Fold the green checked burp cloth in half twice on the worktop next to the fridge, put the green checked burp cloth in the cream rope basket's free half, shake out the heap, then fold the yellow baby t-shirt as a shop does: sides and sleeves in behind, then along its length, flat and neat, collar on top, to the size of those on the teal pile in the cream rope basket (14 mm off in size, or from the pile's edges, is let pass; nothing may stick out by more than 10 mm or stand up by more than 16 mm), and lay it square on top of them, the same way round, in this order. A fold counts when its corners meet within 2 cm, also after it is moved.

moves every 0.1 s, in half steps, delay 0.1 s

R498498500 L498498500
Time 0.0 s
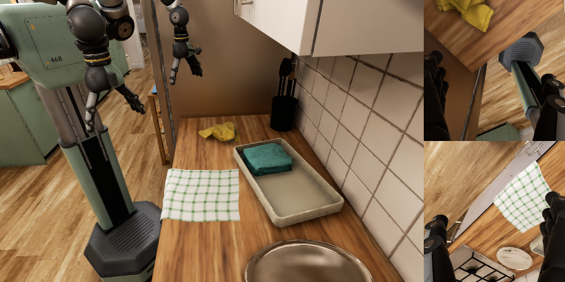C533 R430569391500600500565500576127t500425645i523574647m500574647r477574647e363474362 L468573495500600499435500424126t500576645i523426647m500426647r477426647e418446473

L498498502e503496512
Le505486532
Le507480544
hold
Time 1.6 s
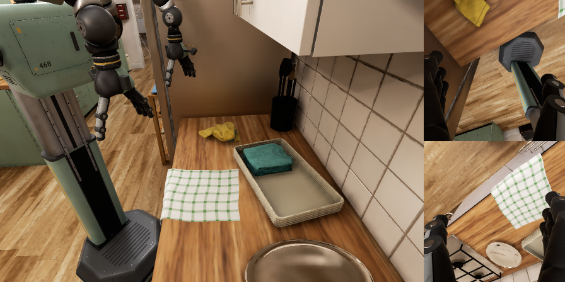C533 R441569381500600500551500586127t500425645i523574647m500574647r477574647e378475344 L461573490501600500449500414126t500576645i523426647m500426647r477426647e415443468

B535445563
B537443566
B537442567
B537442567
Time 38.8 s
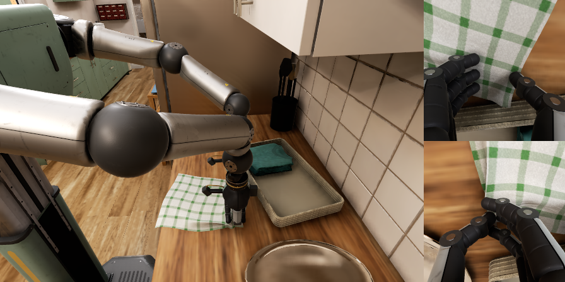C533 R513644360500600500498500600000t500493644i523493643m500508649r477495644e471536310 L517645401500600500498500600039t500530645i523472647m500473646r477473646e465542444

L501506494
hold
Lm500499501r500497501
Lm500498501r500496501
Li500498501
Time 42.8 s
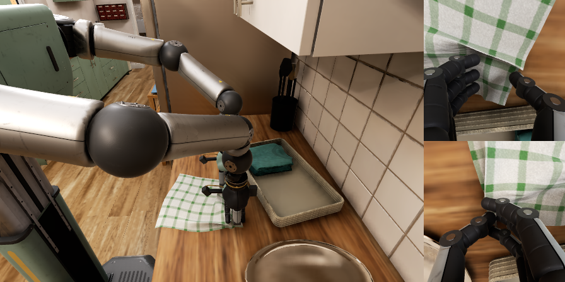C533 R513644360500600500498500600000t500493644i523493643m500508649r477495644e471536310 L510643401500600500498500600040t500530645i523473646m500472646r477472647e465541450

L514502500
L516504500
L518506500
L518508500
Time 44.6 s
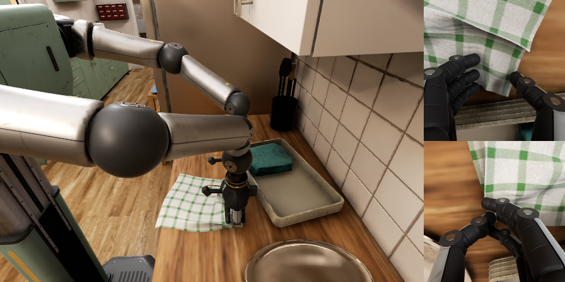C533 R513644360500600500498500600000t500493644i523493643m500508649r477495644e471536310 L517644400500600500501500600040t500530645i523473646m500472646r477472647e466542443

L504498496500508500500
L504500496500510500500
L506498495500510500500
L506498495500510500500
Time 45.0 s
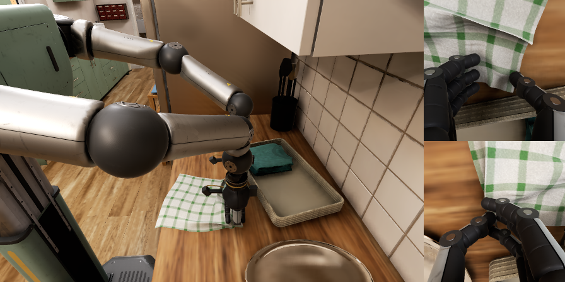C533 R513644360500600500498500600000t500493644i523493643m500508649r477495644e471536310 L519644399500600500507500600040t500530645i523473646m500472646r477472647e466541440

hold
hold
hold
hold
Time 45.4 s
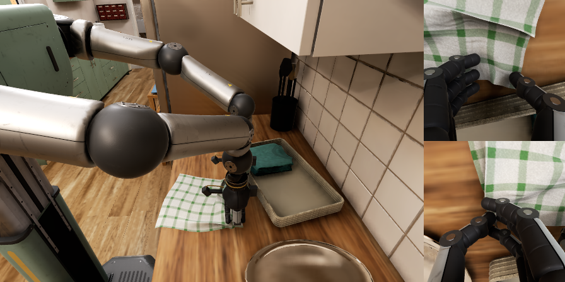C533 R513644360500600500498500600000t500493644i523493643m500508649r477495644e471536310 L520644398500600500512500599040t500530645i523473646m500472646r477472647e466541438

hold
L496500500
L496504500
L496508500
L496508500
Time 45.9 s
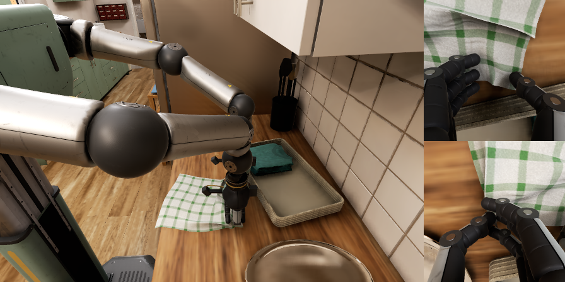C533 R513644360500600500498500600000t500493644i523493643m500508649r477495644e471536310 L520645398500600500512500599040t500530645i523473646m500472646r477472647e466541438

L498506500
L498506502
L496504502r500499500
hold
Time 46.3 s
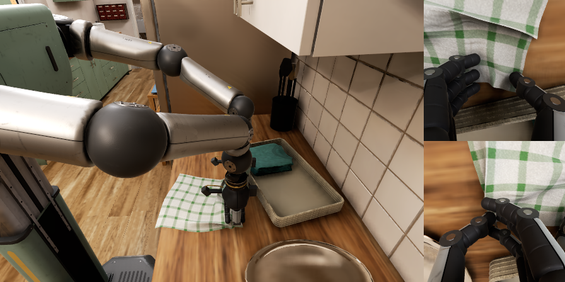C533 R512644360500600500498500600000t500493644i523493643m500508649r477495644e471536310 L520645398500600500512500599040t500530645i523473646m500472646r477473646e466542437

Lm500500501
Lt500500501
R498498500
hold
L496504500t500497500i500503500m500503500r500503500
L496502498t500495500i500504500m500505500r500505500
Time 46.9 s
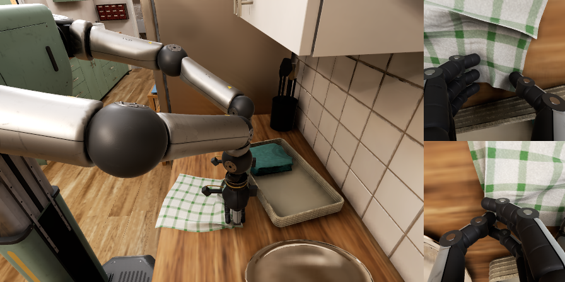C533 R512644360500600500498500600000t500493644i523493643m500508649r477495644e471536310 L520645398500600500512500599039t500529645i523473646m500472646r477472646e466542437

L496504496
L496504496t500495500i500504500m500505500r500504500
L496502496t500495500i500504500m500504500r500504500
L495502494t500495500m500504500r500504500
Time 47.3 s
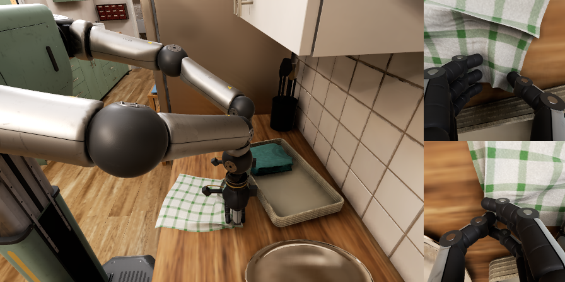C533 R513644360500600500498500600000t500493644i523493643m500508649r477495644e471536310 L520645398500600501512499599032t500526645i523477646m500476646r477477646e466542436

L495504494t500495500i500504500m500504500r500504500
L495504494t500495500i500504500m500504500r500504500
L495504494t500495500m500504500r500504500
L493502495t500495500i500504500m500504500r500504500
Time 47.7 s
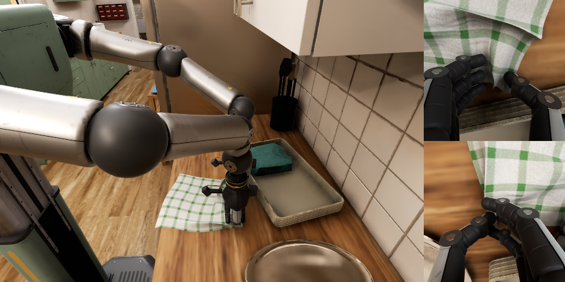C533 R513644360500600500498500600000t500493644i523493643m500508649r477495644e471536310 L520645397500600501512499599023t500521645i523481646m500481646r477481646e466542435

L493502495t500496500m500504500r500504500
L496504496t500496500i500504500m500504500r500504500
L495504494t500496500i500504500m500504500r500504500
L495502494t500496500r500504500
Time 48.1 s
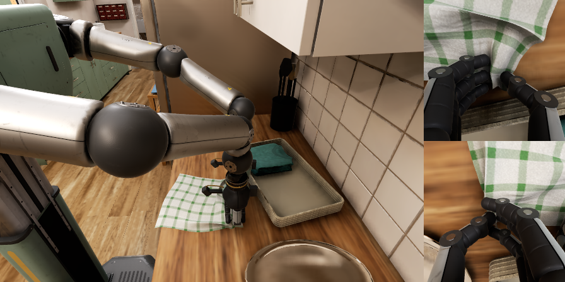C533 R513644360500600500498500600000t500493644i523493643m500508649r477495644e471536310 L520645396500600501512499599014t500517644i523485646m500485646r477486646e466542435

Lt500496501i500504501m500504501r500504501
L496504498t500496501i500504501r500504501
Lt500496500i500504500m500504500r500505500
Lt500495500i500506500m500505500r500506500
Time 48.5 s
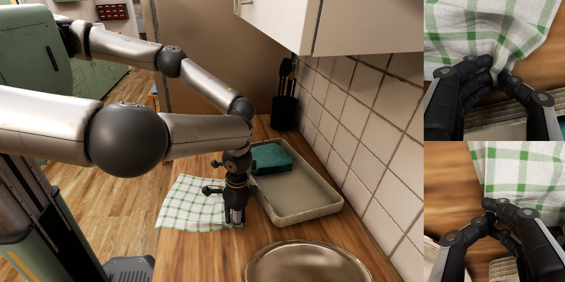C533 R513644360500600500498500600000t500493644i523493643m500508649r477495644e471536310 L520645395500600501512499599006t500513645i523489647m500489647r477490647e466542434

Lt500495500i500506500m500506500r500506500
L494504501t500495500i500506500r500506500
Lt500501500i500506500m500501500r500505500
L494504503t500495498i500503498m500504498r500503498
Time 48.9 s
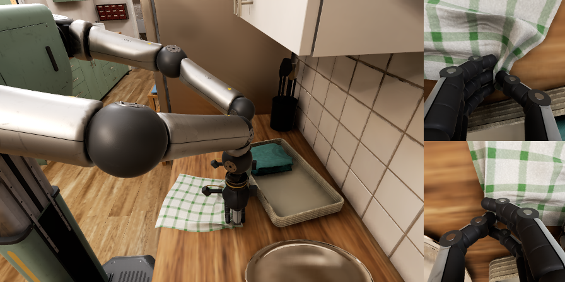C533 R512644360500600500498500600000t500493644i523493643m500508649r477495644e471536310 L520645395500600500512500599001t500510645i523494647m500491647r477495647e466542434

Lt500489495i500506497m500508497r500505497
Lt500483492i500507496m500511496r500507496
Lt500482491i500507496r500508496
Li500506497m500512495r500506497
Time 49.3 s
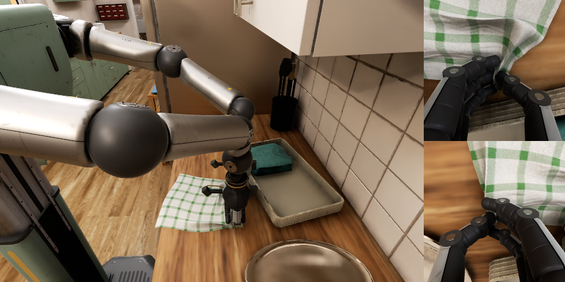C533 R513644360500600500498500600000t500493644i523493643m500508649r477495644e471536310 L520645395500600500512500599001t500509645i523499645m500491647r477500645e466542434

hold
Lt500484492
hold
L496500500
R498494500 L496498500
R500490500 L494494501500498500500
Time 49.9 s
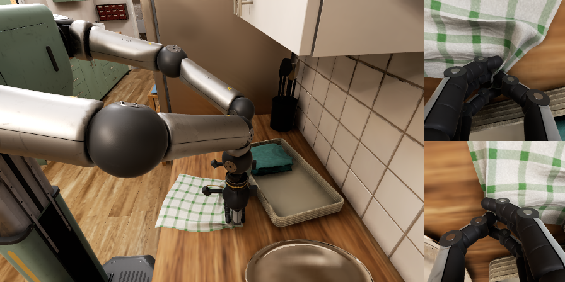C533 R513644360500600500498500600000t500493644i523493643m500508649r477495644e471536310 L519645395500600500512500599000t500508644i523501644m500490647r477506643e466542434

R502486500 L494486503
R502482500 L494480503500498500500
R502476500 L494474503500496500500
R502474500 L494472503500494500500
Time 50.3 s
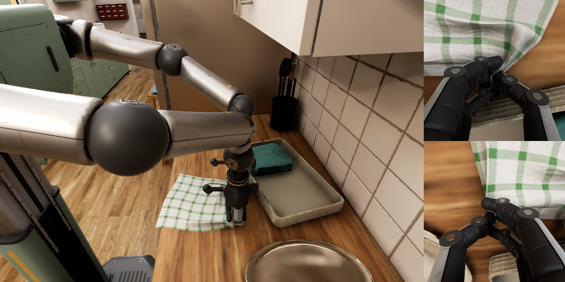C533 R513642360500600500498500600000t500493644i523493643m500508649r477495644e471535310 L519643395500600500510500599000t500506644i523501644m500489648r477506643e466541436

R504474500 L494470505
R504474500 L494470505500496500500
R506474501498500498500 L494470505500494500500
R506474501 L494472505500494500500e504476504
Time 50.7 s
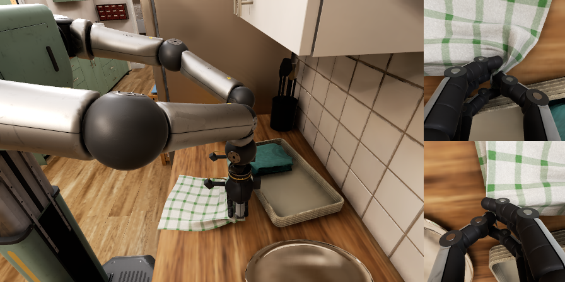C533 R515637360500600500498500600000t500493644i523493643m500508649r477495644e472532309 L519637396500600500507500600000t500506644i523501644m500489648r477506643e467538439

R504474502 L497472506500496500500e502474504
R504474502 L497470506500496500500e502476504
R504474502 L497472506500496500500e502480504
R505474506 L497474510500496500500e502480504
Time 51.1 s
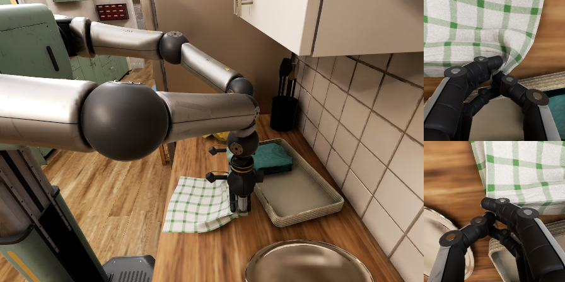C533 R517631360500600499498501600000t500493644i523493643m500508649r477495644e472528310 L518631397500600500503500600000t500506644i523501644m500489648r477506643e467533442

R505474508 L499474512500494500500e504480502
R505474508 L499472512500494500500e500478504
R503476510e502484518 L499474512500496500500e502476500
R503476512e503478524 L500472514500496500500e504474502
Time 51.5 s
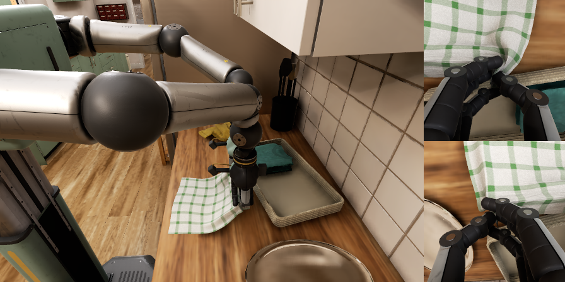C533 R518626362500600499498501600000t500493644i523493643m500508649r477495644e472526311 L519626399500600500499500600000t500506644i523501644m500489648r477506643e468528445

R503478512e501480524 L500474516502494500500e500478500
R505476513e501484524 L500474516e502472498
R504476516 L502474516500496500500e502472502
R504476516 L502474516500494500500
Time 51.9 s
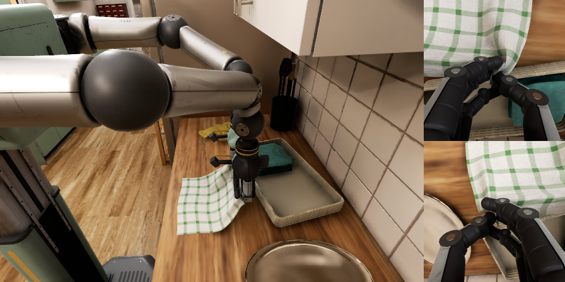C533 R520621365500600500498500600000t500493644i523493643m500509649r477495644e473521315 L519620402500600500496500600000t500506644i523501644m500489648r477506643e468521447

R503478514 L502478516
R503482514 L504480516500496500500
R503484512 L502482514
R501488508 L501488510500498500500
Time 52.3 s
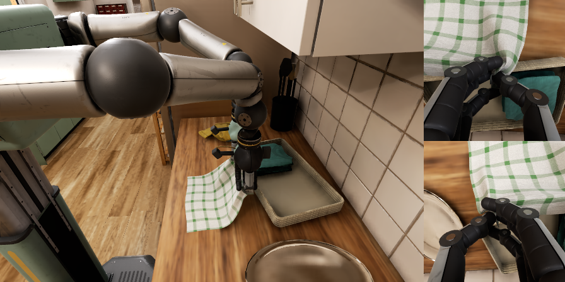C533 R521617368500600500498500600000t500493644i523493643m500508649r477495644e473519318 L521615405500600500492500600000t500506644i523501644m500489648r477506643e467517449

R498492504 L499492506
R498494500 L498494502
hold
R496498498
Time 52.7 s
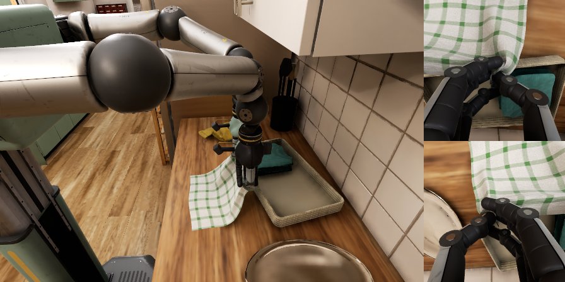C533 R522615370500600500498500600000t500493644i523493643m500509649r477495644e473518320 L521614407500600500491500600000t500506644i523501644m500489648r477506643e467516450

hold
hold
hold
R494500499 L494498501500498500500
R492500499502500498500 L490498501500498498500
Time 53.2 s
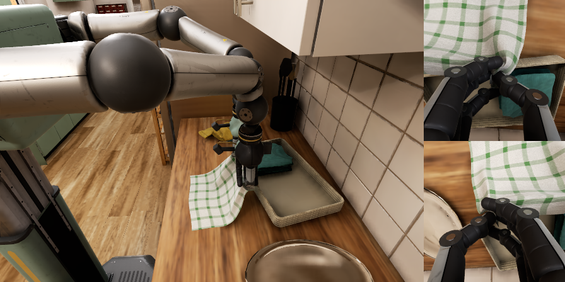C533 R522615370500600500498500600000t500493644i523493643m500508649r477495644e473518320 L521614407500600500491500600000t500506644i523501644m500489648r477506643e467516450

R490502499502498496500 L486500502500498496500
R486502500501496494500 L482500502499498494500
R482504500501496492500 L478502502499498492500
R478504500503496490500 L474502503497496492500
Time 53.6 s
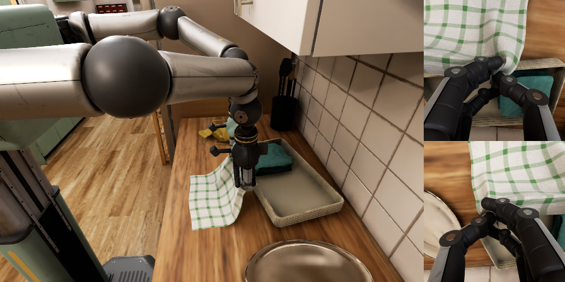C533 R520616370504600501496499600000t500493644i523493643m500509649r477495644e473518317 L519614407503600499490501599000t500506644i523501644m500489648r477506643e466516454

R476506501503496490500 L472502501497496492500
R476506503503496490500 L472504501497496490500
R476506501503496490500 L472504501497496488500
R476504499505496487500 L472504501497496490500
